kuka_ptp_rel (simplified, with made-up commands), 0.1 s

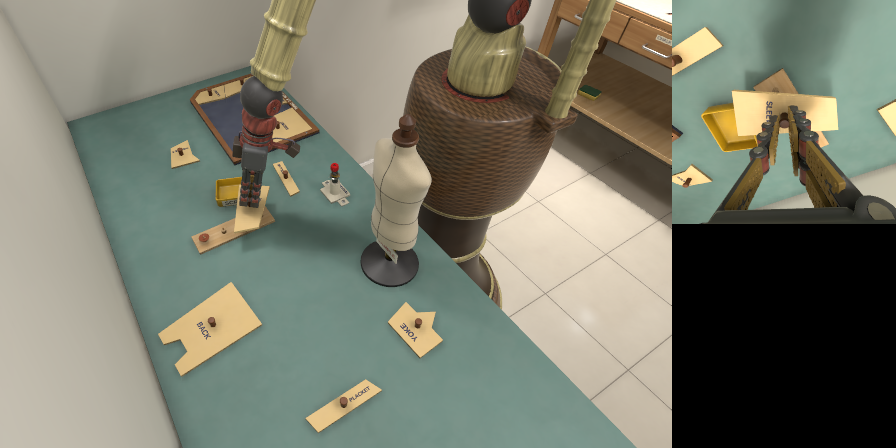R joints 2 29 31 93 -19 14 40, 639 -48 91, 22 -9 -97, 42 91 1, 12. Torso joints 332. Base. Camera 790 725 852, -29 -59 -75, -89 45 -1

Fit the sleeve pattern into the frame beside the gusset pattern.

PTP_REL {A1 2.78, A2 -0.75, A3 0.96, A4 0.15, A5 -1.09, A6 -0.18, A7 2.27}
GRIP(7.0)
